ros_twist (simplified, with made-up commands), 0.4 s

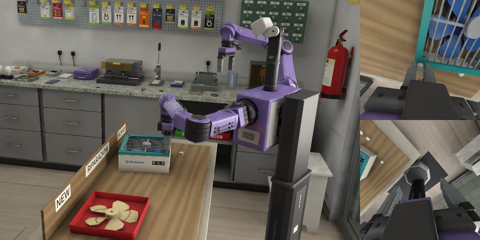R 408 -119 450, 0 0 -100, 0 -100 0, 94. L 358 391 146, 0 1 -100, 65 -76 0, 20. Base. Camera -708 1564 787, 62 -73 -31, -75 -66 5

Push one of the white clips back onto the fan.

right_twist: {linear: {x: 0.000, y: 0.000, z: 0.000}, angular: {x: 0.00, y: 0.00, z: 0.00}}
right_gripper: {position: 0.094}
left_twist: {linear: {x: 0.000, y: 0.000, z: -0.022}, angular: {x: 0.00, y: 0.00, z: 0.00}}
left_gripper: {position: 0.000}
cmd_vel: {linear: {x: 0.000, y: 0.000}, angular: {z: 0.000}}
